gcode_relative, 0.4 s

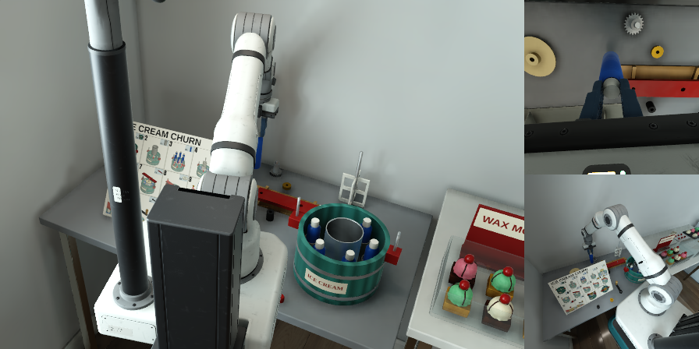R 703 48 936, 0 0 -100, -13 -99 0, 21. Base. Camera -750 -182 1852, 80 11 -59, 18 -98 6

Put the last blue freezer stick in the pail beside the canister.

G91 G1 X-58.9 Y-60.3 Z33.1 A0.0 B-0.1 C0.3 S16.1
